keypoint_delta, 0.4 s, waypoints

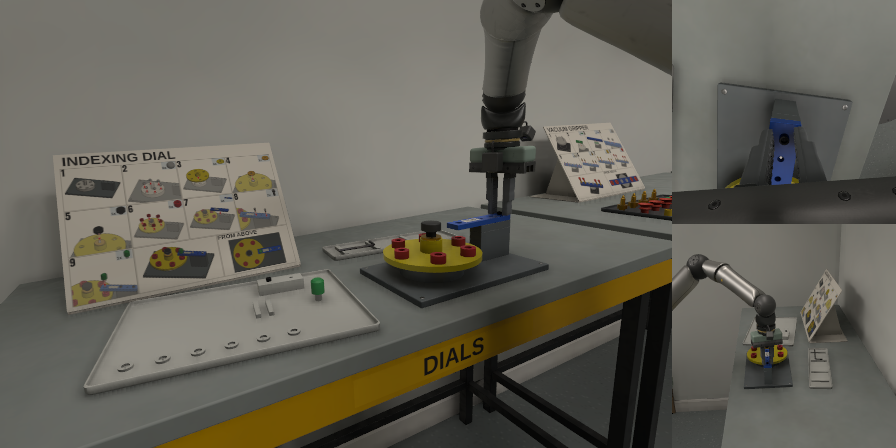R 320 152 740, 0 100 0, 63 0 -77, 19. Camera 260, -1 22 98, 100 6 0

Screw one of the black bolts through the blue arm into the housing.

R500500500485499473513499529
